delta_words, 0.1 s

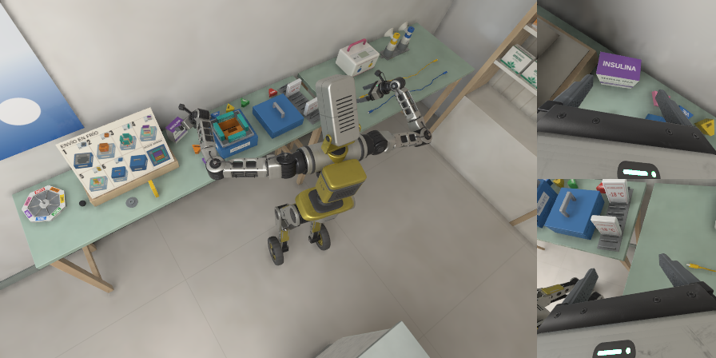R 614 1274 1257, -58 74 34, 51 0 86, 107. L -327 1354 1069, -53 75 39, 59 0 81, 110. Base. Camera 1509, 7 87 48, 100 -8 0

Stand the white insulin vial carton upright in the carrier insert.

R right 0 L left 23 down 2 away 1 ccw 3 B500500500
